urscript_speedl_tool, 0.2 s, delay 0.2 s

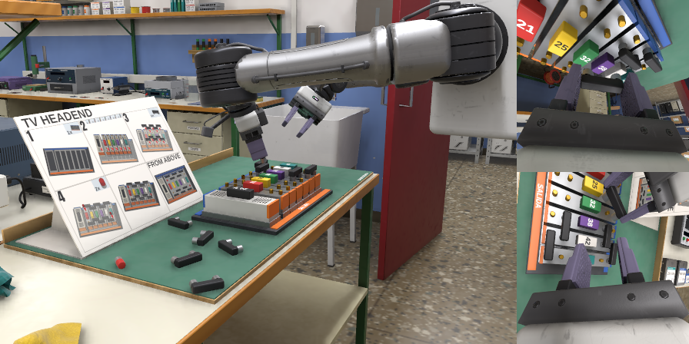R 92 219 1322, -58 67 -47, -79 -59 13, 37. L -5 265 1250, 32 93 16, -15 -12 98, 54. Base. Camera 417, 0 25 97, 100 1 0

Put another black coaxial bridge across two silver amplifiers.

speedl(in_tool([-0.015, -0.020, -0.014, 0.01, -0.08, 0.71]), a=5) # right
rq_move(154) # right
speedl(in_tool([0.042, -0.015, 0.016, 0.20, 0.30, 0.66]), a=5) # left
rq_move(137) # left
set_base([0.000, 0.000, 0.00])
